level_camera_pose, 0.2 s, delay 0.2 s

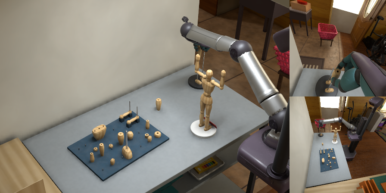R 301 1282 2087, -9 93 36, 95 -3 31, 8, tips 16 32 124, 16 64 125, 6 45 63, -10 43 56, -22 42 51. Base. Camera 1517, 0 61 79, 100 0 0
R575821772491593536595497531008t500500500i500500500m500500500r500500500l500500500 B500500500

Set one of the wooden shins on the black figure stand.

R575838772491593536595497531000t502513496i502487496r500499500l501499501
